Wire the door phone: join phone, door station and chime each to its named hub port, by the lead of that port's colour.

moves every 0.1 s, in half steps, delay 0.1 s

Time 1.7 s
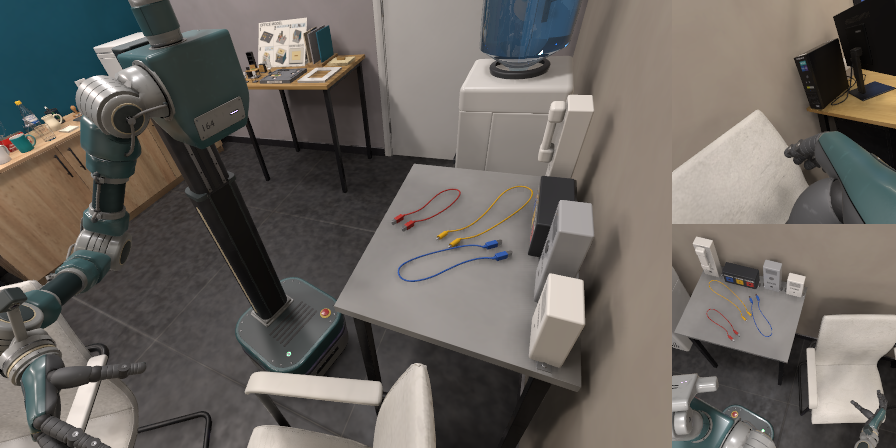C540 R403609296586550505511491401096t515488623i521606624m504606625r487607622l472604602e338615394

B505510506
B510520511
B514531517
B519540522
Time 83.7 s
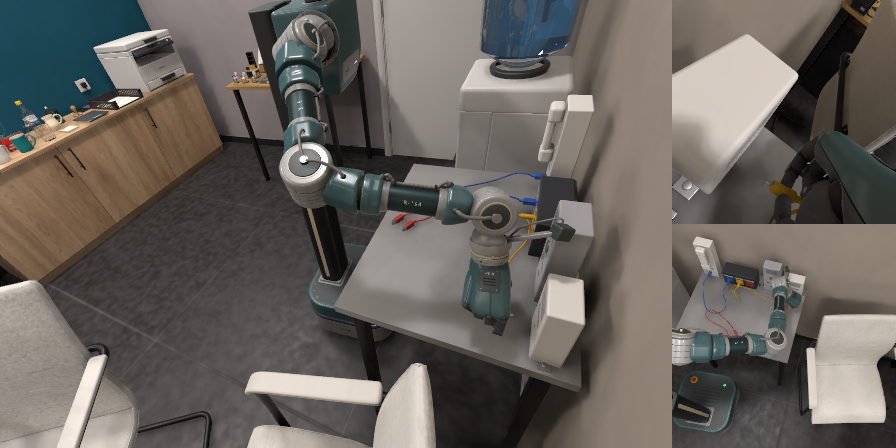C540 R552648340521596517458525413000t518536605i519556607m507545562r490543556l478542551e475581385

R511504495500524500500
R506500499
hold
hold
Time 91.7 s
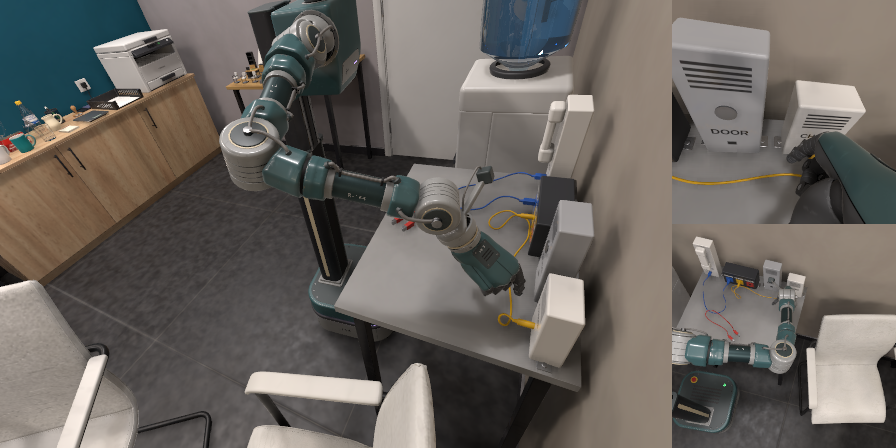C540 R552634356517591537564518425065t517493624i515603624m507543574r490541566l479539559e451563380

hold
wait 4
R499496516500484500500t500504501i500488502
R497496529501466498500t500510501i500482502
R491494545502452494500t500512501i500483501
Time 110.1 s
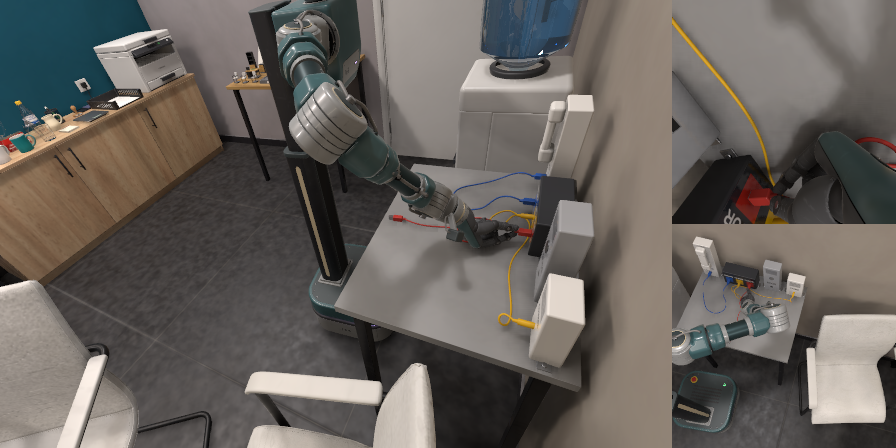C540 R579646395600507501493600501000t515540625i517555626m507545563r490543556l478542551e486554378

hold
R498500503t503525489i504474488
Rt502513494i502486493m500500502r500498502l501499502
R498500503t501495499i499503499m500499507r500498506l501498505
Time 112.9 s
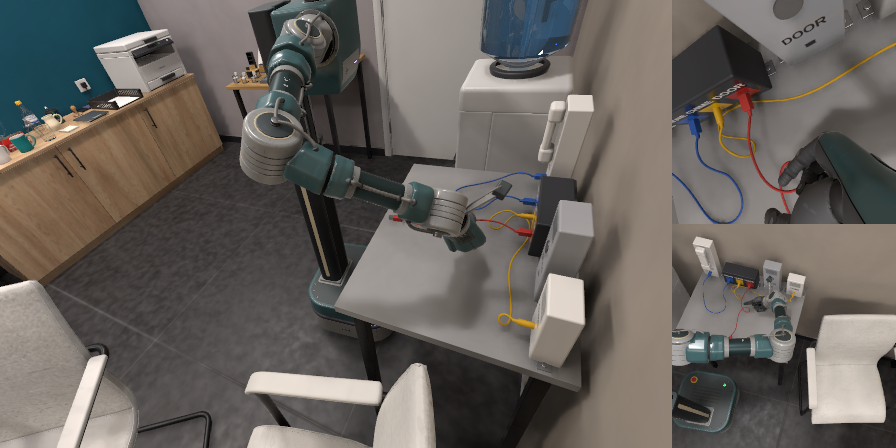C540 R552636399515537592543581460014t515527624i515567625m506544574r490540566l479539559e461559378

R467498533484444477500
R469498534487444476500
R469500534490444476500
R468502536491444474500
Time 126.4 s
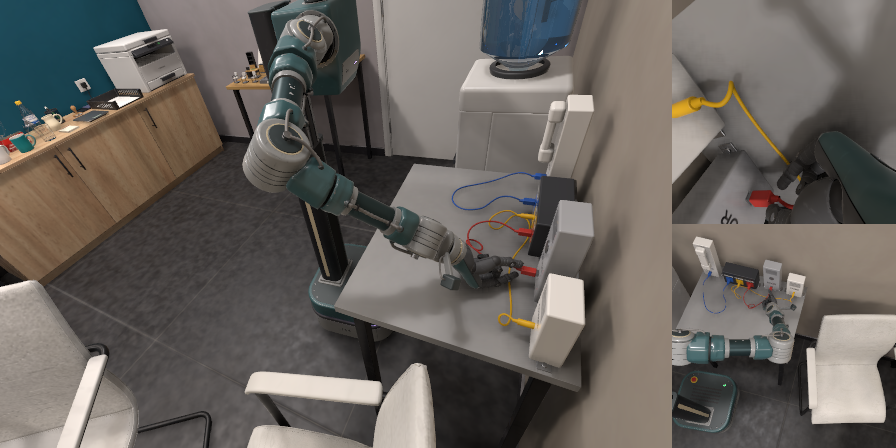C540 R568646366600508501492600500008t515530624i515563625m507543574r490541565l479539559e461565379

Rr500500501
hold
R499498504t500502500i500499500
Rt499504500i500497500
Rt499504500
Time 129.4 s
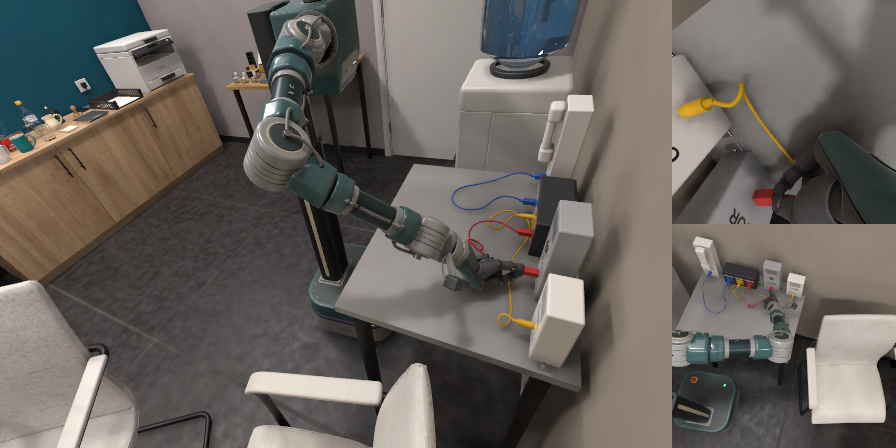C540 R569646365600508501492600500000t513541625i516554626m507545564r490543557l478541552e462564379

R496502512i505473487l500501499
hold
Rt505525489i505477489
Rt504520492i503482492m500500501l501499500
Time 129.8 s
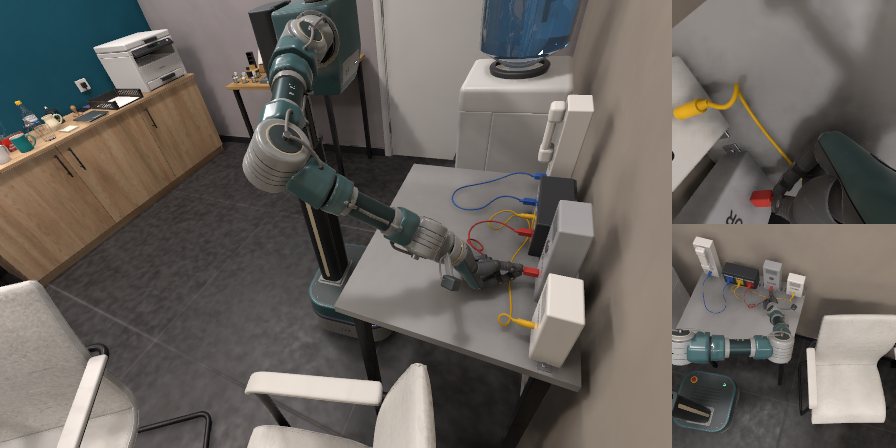C540 R569646365600508500492600500000t513541625i517553626m507545563r489543556l478542551e461565379

R500500510t504517494i503485494r500500501l501499501
R500500510t504510496i502492496m500500502r500500502
R501500508t503497499i499505499m500499507r501498506l501499503
R503500507t502488499i496514500m499499509r500499504l501498506
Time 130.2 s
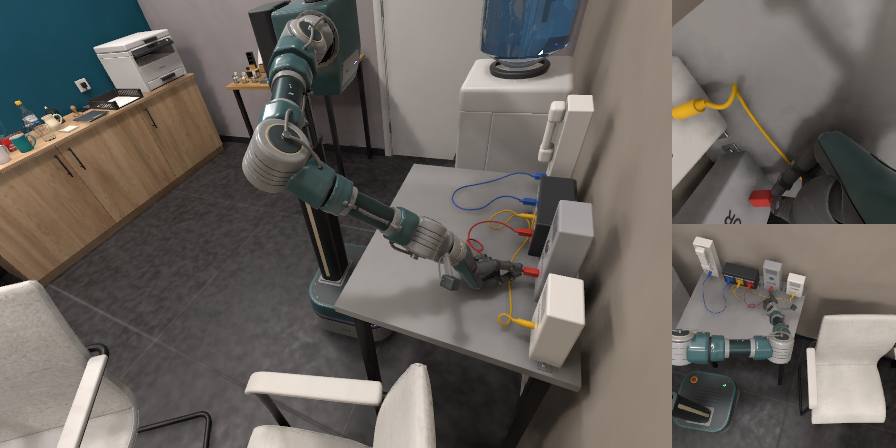C540 R568646365600507500493600500000t512539625i518552625m507544565r490542558l478541552e461565379

R500498507t503487500i497516501m499499508r500499506l500499504
R489494502t501489500m500500504r500499505
R475492497t500496500r500499503l500500502
R460492491r500500502
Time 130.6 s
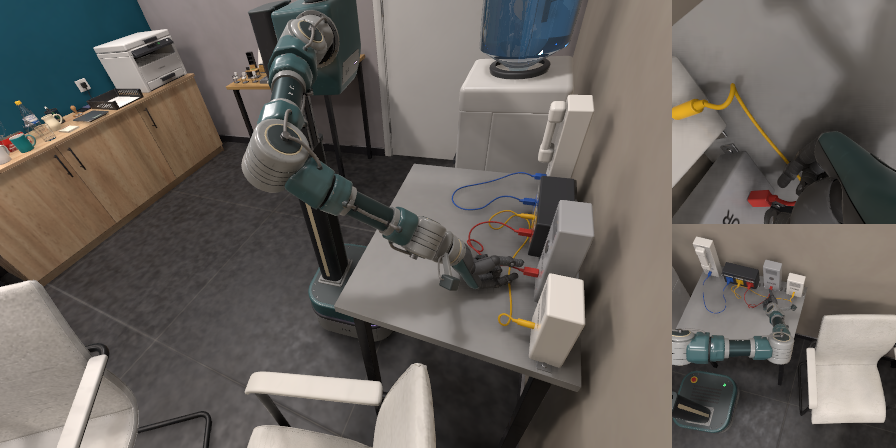C540 R567646365600508501492600500015t515525624i515566625m506543574r490540565l478540557e461565379

R451488486497498500500t500502500
R459472489487486505500i499500500l500500501
R472456495474472513500i500499500
R477444501464462516500l501500501
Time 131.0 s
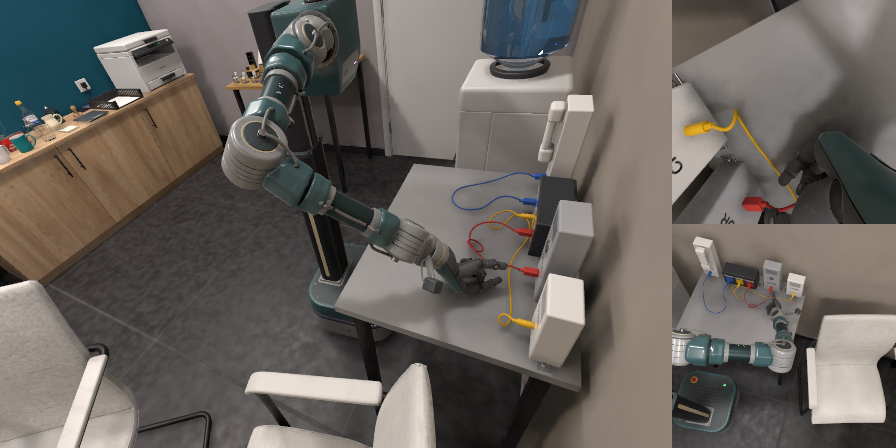C540 R558643363599511507490599493014t515526624i515568626m507543574r490540567l478539559e452562380

R473444508462460520500t500497500i500502500
R470442515460460523500t500491500i500508500
R469440520458460525500t500490500i500510500
R468440524458460525500
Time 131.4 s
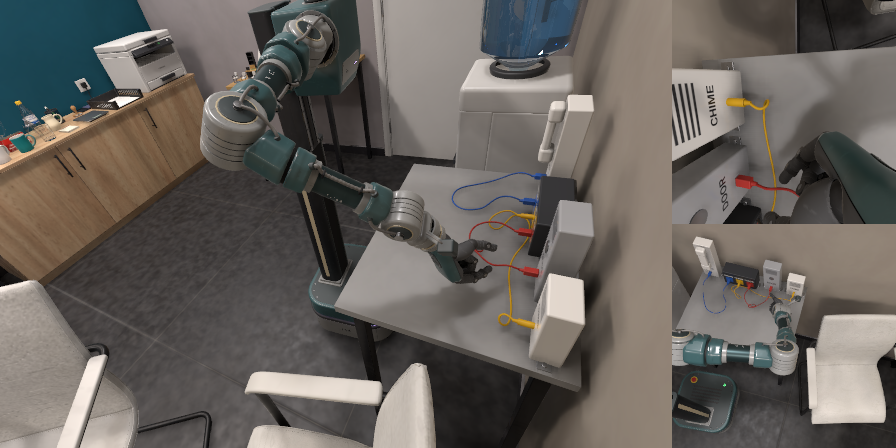C540 R552632365591531528481591462022t515521624i515572626m507543574r490540567l479539559e447551379

R469442527458462525500
R472444529458464525500
R473446532457464526500
R473448532456466528500
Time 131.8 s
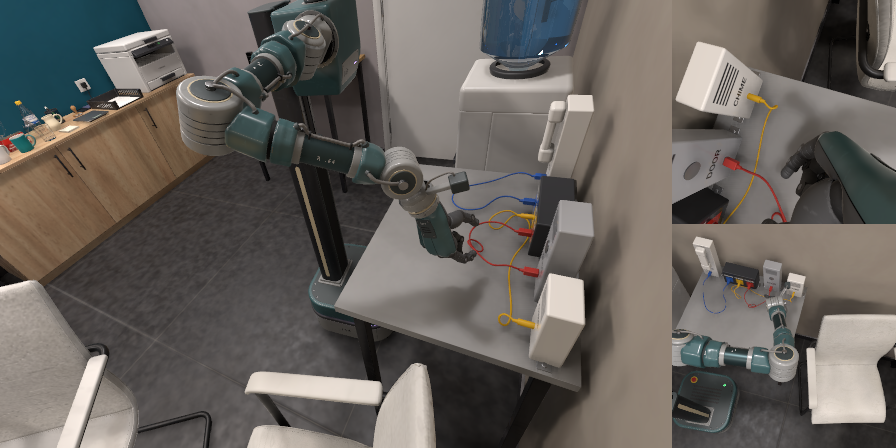C540 R545621370573557537480571433029t515516624i515578626m507543574r490540567l479539559e440544381

R473452532457470526500
R476462527461474524500
R482470522466478520500
R489480516474484516500
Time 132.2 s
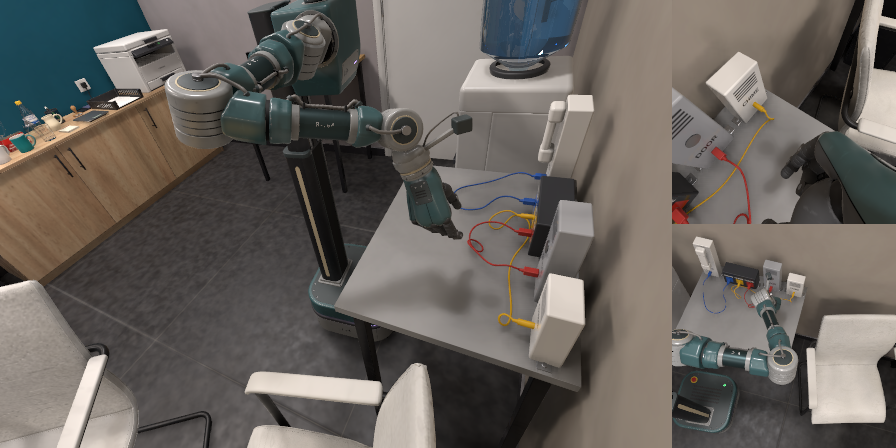C540 R539613376553579530485544411029t515516624i515578626m507543574r490540567l479539559e438541382

R492488511483490510500
R495494507491496506500
hold
hold
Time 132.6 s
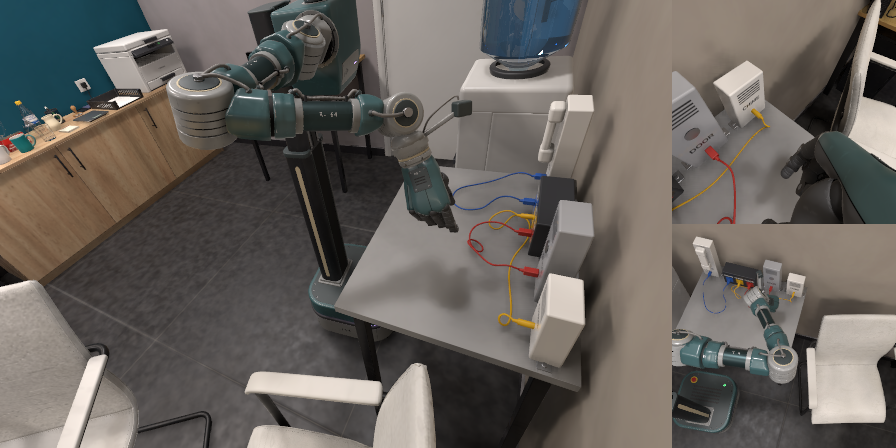C540 R538611377546586524488533406029t515516624i515578626m507543574r490540567l479539559e438542382

hold
hold
hold
hold
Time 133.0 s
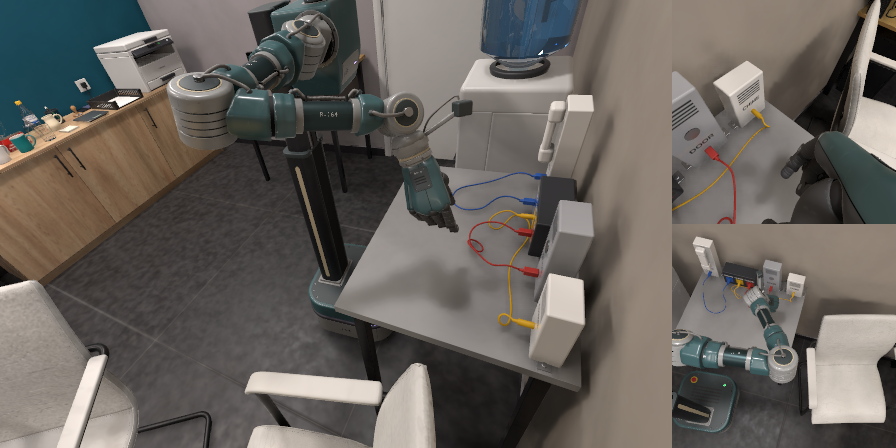C540 R538611377546586524488533406029t515516624i515578626m507543574r490540567l479539559e439542382

hold
hold
hold
hold
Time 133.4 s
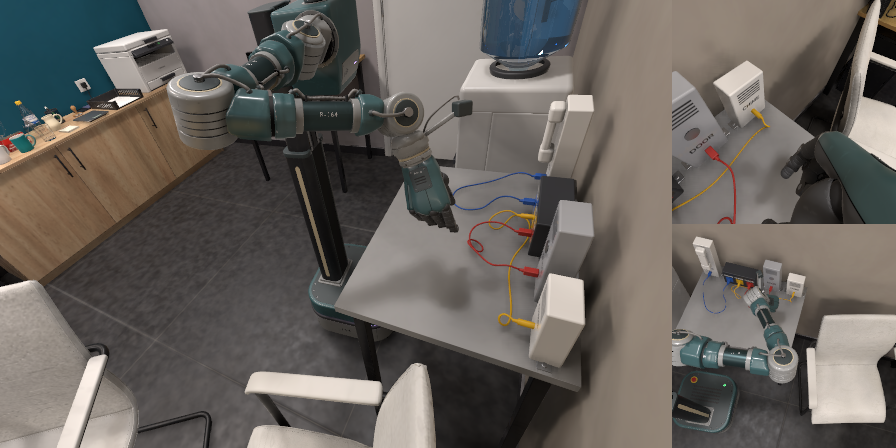C540 R538611377546586524488533406029t515516624i515578626m507543574r490540567l479539559e439542382

done
